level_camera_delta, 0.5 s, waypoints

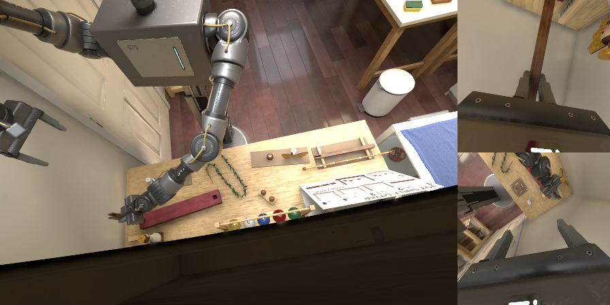R -534 448 232, 0 100 0, -20 0 -98, 92. L -581 881 89, -83 50 -25, 29 0 -96, 19. Base. Camera 1104, -13 92 38, 99 14 0

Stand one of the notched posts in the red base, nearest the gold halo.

R500500499 L500502500500500500515 B500500500
